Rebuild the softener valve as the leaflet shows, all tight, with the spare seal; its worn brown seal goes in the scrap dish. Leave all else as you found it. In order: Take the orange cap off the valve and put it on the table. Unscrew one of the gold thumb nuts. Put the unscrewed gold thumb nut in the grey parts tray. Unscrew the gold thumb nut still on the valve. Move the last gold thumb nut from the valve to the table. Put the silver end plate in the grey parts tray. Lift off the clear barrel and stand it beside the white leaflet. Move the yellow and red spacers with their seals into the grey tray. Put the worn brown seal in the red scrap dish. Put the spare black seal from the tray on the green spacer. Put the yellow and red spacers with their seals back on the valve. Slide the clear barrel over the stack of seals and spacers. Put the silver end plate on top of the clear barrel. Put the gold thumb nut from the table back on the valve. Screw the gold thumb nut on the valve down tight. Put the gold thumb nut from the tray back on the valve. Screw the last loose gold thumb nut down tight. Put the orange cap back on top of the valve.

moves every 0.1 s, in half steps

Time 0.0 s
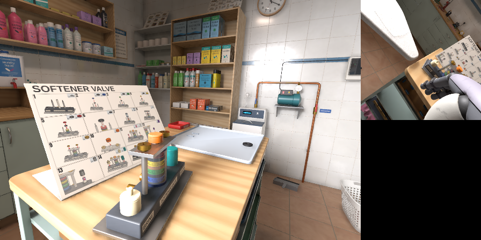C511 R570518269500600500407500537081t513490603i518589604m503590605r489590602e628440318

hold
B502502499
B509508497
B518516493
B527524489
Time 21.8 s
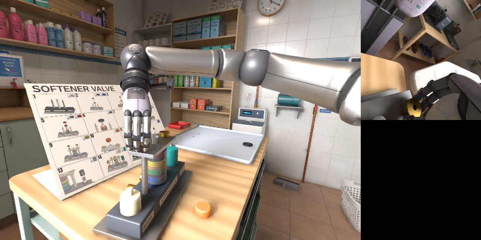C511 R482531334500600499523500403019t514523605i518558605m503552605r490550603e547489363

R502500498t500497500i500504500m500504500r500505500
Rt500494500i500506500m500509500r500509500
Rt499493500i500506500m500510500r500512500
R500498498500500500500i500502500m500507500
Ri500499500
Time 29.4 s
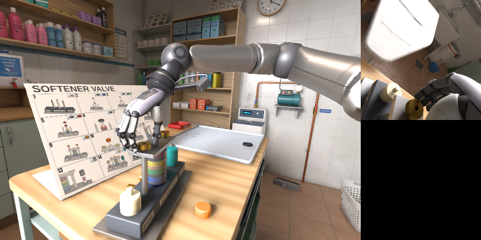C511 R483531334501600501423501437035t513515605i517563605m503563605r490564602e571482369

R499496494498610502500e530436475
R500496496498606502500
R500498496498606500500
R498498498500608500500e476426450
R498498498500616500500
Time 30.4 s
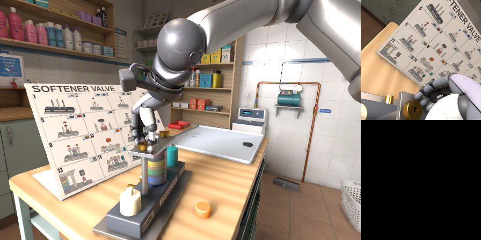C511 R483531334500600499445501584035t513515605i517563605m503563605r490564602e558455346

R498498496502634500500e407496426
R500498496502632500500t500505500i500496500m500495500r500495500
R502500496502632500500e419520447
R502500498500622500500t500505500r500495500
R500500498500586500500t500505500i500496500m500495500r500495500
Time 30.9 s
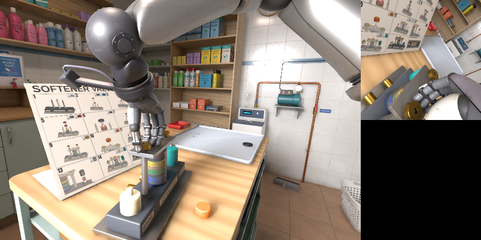C511 R483531334500600500536500593027t513519605i517559605m503559605r490559602e540457333

R500498498t500499500m500495500r500495500
Rt500499500i500496500r500495500
Ri500496500m500495500r500495500
Rt500504499i501500500m500499500
Rt501510498i500498499m501499499
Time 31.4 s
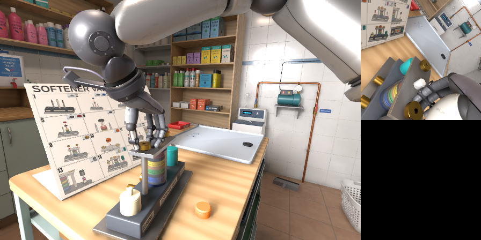C511 R483531334500600500554500584022t512520605i517555605m503554606r490552602e537458331

hold
Ri500496499m500497499
Rt500508498i500495499m500496499
Rt500508498i500494499m500495499
Rt500509498r500499500
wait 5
R502498500
hold
hold
R502500500500458500500e521490514
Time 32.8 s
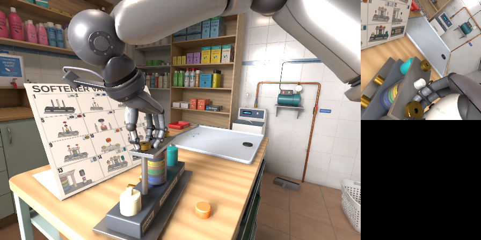C511 R483531334500600500554500584020t513522604i518555605m503554605r490550602e538458331

R502500500500414500500
R502498498500378500500e570476544
R502498498500364500500t501512497
R502498498500362500500t500513496i499495498m500496498e591494570
R502500498500360502500t500514496i499494498
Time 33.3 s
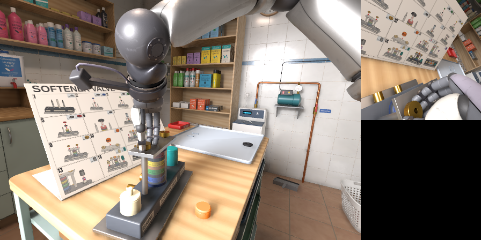C511 R483531334501600500481501598019t514522604i518554605m503554605r490550602e550454339

R502500498500360502500
R504498498500360502500e600544592
R504498498500360500500
R502500500500362500500
R502500500500368502500t498512497i500492498m501495498e565580573
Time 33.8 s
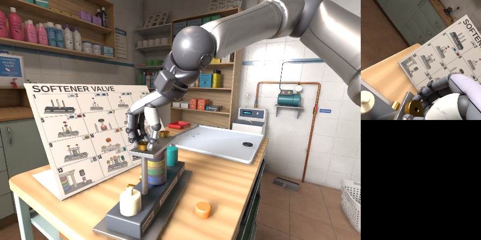C511 R483531334501600500407501537019t515524604i517556605m503555605r490550602e569462357

R502498500500376502500e544588566
R502498500500380502500
R500500502498382502500e500590546
R500500502498378500500
R500500500498372500500t498511497
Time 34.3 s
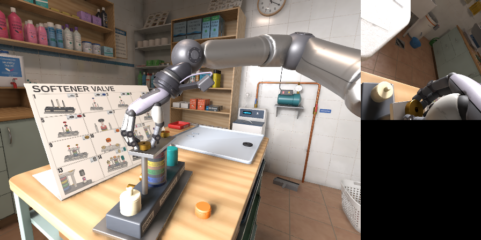C511 R483531334501600501412501453019t514524604i518556605m504555605r490550602e573479368

R500500500498366500500
R500500500498362500500e411544496
R500500500496360500500
R500500500496360500500
R500500500496376498500t499506499i500495499m500496499
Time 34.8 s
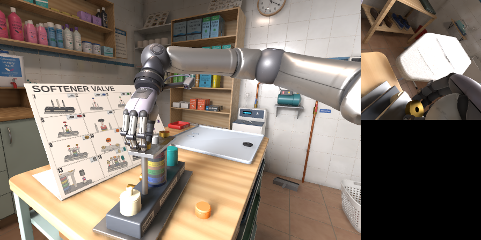C511 R483531334499600501488501401019t513524604i518556605m504556605r490550602e556488367

R500500498498418498500t500501500i500499500m500499500
R502500498500458498500t501499500i500501500m500501500r500501500
Rt500498500i500503500m500503500r500503500
Rt500497500i500504500m500504500r500505500
R500498498500500500500t500494500i500506500m500506500r500509500
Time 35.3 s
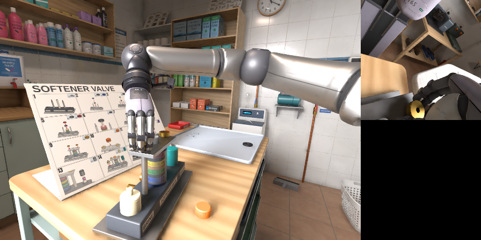C511 R483531335500600500525500403024t513522604i518559605m503559605r490553602e548489363

Ri500504500r500511500
Rt499495500
hold
hold
R502498496500516500500
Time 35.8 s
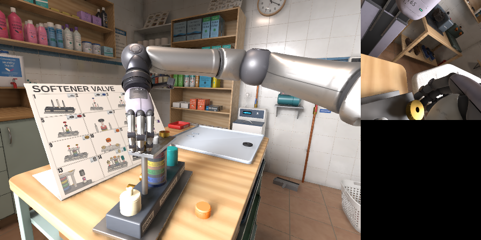C511 R483531335500600500524500403035t513516604i518563605m503563606r490564602e548489363

R502500496500554500500e544502522
R502500498500594500500
R502498498500620500500
R502496498500630500500
R499496494500632500500e596472516
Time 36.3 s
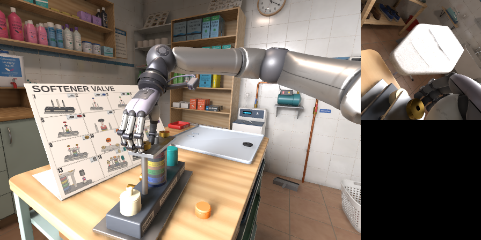C511 R483531335500600501465501406035t513515604i518563605m503563606r490564602e561487368

R499498494498630502500
R499498494498624502500
R500496496498618502500e547444484
R500496496498610502500
R498498496498606502500
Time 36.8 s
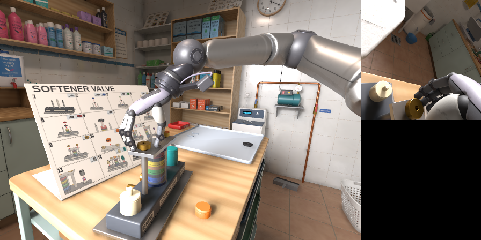C511 R483531334501600500403501475035t513515604i518563605m503563606r490564602e574477367

R498498496500604502500e490426457
R498498496500610500500
R498498498500618500500
R498498498500626502500e436430429
R498498500500630502500
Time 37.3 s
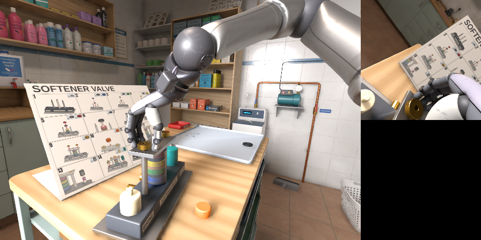C511 R483531334501600500415501553035t513515604i518563605m503563606r490564602e568461355

R498498500502632502500
R498498500502634502500e406464416
R498498496502634502500
R500498496500634500500e409498428
R500498498500632500500t500506500i500495500m500494500r500495500
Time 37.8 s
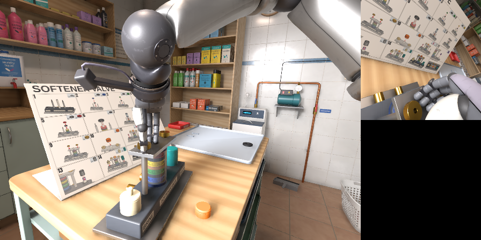C511 R483531334500600499494501600035t513515604i518563605m503563606r490564602e550454339

R500500498500632500500e421524451
R500498498502616500500i500495500m500494500r500495500
R500500496502578500500t500499500i500495500m500494500r500495500
Rt501499500i500495500m500494500r500495500
Ri500495500m500494500r500495500
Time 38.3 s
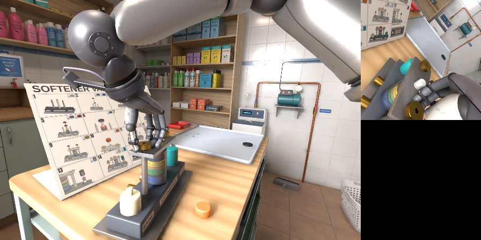C511 R483531334500600500554500584023t512519605i518555605m503554606r490555602e538458331

Ri500495500m500499500r500495500
Rt500504499i499498499m500498499r500494500
R500498496500496500500t500510498i499496498m500497498
R500498498500464500500t501511498i499495498
R500498498500422500500i500494498m500496498r500498500e542482524
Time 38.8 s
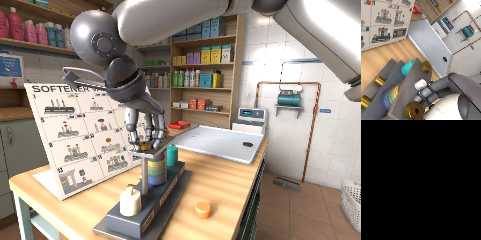C511 R483531334500600500546500589020t513521604i517554605m503553605r490549602e538458331

R502498498500386500500t500509498
R502498498500368500500t500510498e579482557
R502498498500362500500t499511497i500493498
R502496496500360500500t499513497m501496499e593506580
R502496496500360500500t499514497i499492498m501495499
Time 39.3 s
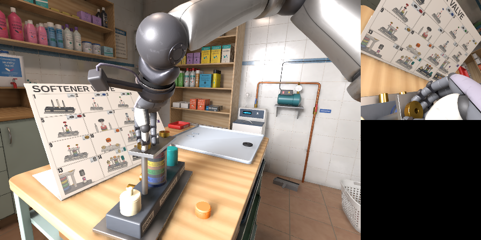C511 R483531334500600500456500590019t514521604i518553605m503553605r490548602e553454342

R504498498500362500500
R504498498500362500500t498512497m500494498e596556590
R504498498500362500500
R504498500500366502500
R504498500500372502500e548588568
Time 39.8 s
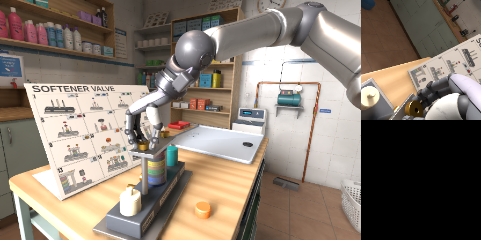C511 R483531334501600500401501513019t514522604i517554606m503554606r490548602e571465359

R502498500498378502500
R502498502498380502500e502594550
R502498502498378500500
R502498502498372500500
R502498502498366500500
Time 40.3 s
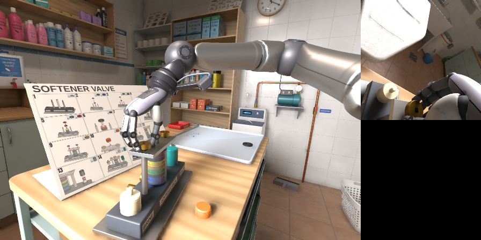C511 R483531334501600501426501432019t513522604i517555606m503554606r490548602e571482368

R502498502498362500500e415546497
R500498502496360500500
R500498502498360498500
R500498500498374498500t498507498i500493498m501495498
R500498500498414498500t500502500i500498500m500499500
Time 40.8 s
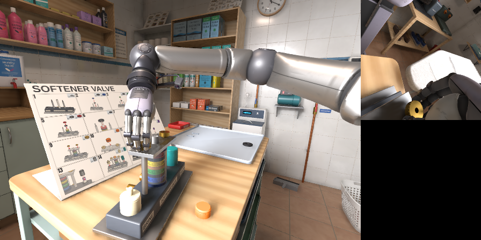C511 R483531334499600501512501401019t513522604i518555606m503554606r490548602e552488365

Rt500499500i500501500m500501500r500501500
Rt500498500i500503500m500502500r500503500
R502498500500496500500t499496500i500503500m500503500r500504500
Rt499495500i500505500m500507500r500508500
Rt499495500i500506500m500509499r500510500
